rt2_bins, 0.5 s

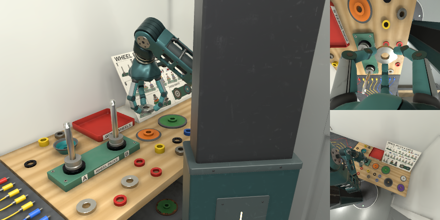R 178 201 191, 0 0 -100, -97 -25 0, 46, tips 0 -31 152, 27 16 152, -27 16 152. Base. Camera -628 198 541, 91 -6 -41, -7 -100 -1

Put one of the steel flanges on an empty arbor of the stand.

0 159 197 155 127 127 161 202 128 128 128 128 128 128 128 128 128 128 128 128
